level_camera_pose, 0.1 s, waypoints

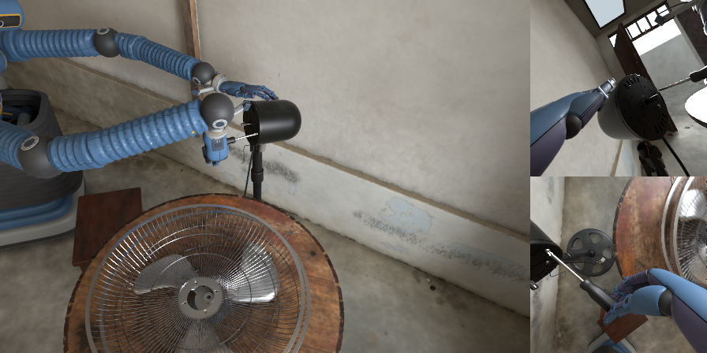R -130 765 851, -34 59 73, 22 81 -55, 20, tips 13 28 144, 25 63 143, 7 64 144, -10 53 137. L -19 809 1047, 49 68 -54, -74 66 15, 18, tips 62 -120 84, 32 -153 119, -17 -153 126, -24 -142 126. Camera 1616, 3 73 68, 100 -5 0
R468691463466559573522581445020t500500500i500500500m500500500r500500500 L495702512549568446426566515018t500500500i500500500m500500500r500500500

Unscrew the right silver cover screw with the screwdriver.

R469691463466565568525576440005t503526497i496479492m499487494r501498500 L493706510542573446421559517003t500499500i498524516m496511507r508511506
